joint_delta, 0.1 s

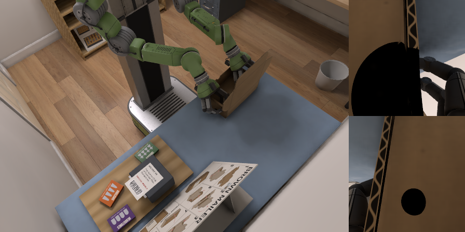R joints -26 -28 50 71 -11 -62 -40, 556 -65 23, 75 -5 -66, 0 100 -7, 5, tips 18 -9 128, 18 13 126, -18 12 128, -18 -9 129. L joints -13 -26 33 91 0 -61 -56, 550 149 23, 74 6 -66, -3 100 5, 7, tips 18 8 128, 18 -15 127, -18 -12 129, -18 9 129. Torso joints 730. Base. Camera 903 -532 939, -44 29 -85, 67 74 -9

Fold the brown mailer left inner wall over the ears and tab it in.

R501499478498470547498495t500508494i500489494m500484490r500517489 L497504483489475532506497t500499500i500500500m500508496r500492496 T498 B500500500
